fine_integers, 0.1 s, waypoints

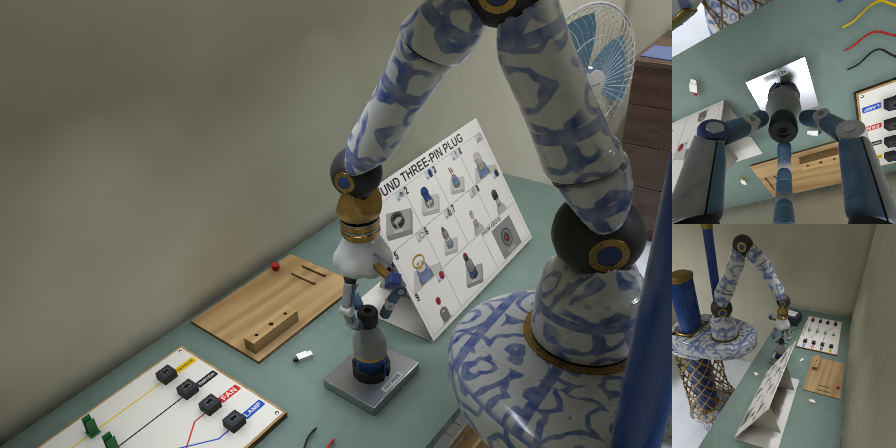R 368 102 150, 0 0 -100, 79 61 0, 41, tips 0 -28 147, 25 14 147, -24 14 147. Base. Camera -148 714 795, 58 -63 -51, -76 -64 -8
36777,10226,15033,13912,28149,-43,4096,0,-2839,14677,2497,1418,14701,-2436,1449,14683,0,0,0

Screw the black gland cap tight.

36754,10167,15042,9768,29817,-23,3981,0,-2834,14683,2484,1413,14706,-2400,1430,14688,42,-37,4
